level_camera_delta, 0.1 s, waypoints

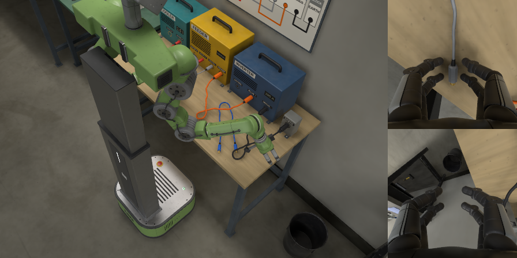R 384 1367 839, 48 87 -10, -22 23 95, 36, tips 18 -26 147, 18 26 146, -18 26 146, -18 -26 146. L -103 1492 1323, 0 100 -1, 100 0 -1, 34, tips 19 25 147, 18 -25 147, -18 -25 146, -18 25 147. Base. Camera 2337, 1 81 59, 100 -1 0

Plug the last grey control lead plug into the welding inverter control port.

R500500500499500500501t500499500i500500500m500500500r500500500 L499512500500500499499t500500500i500500500m500500500r500500500 B500500500
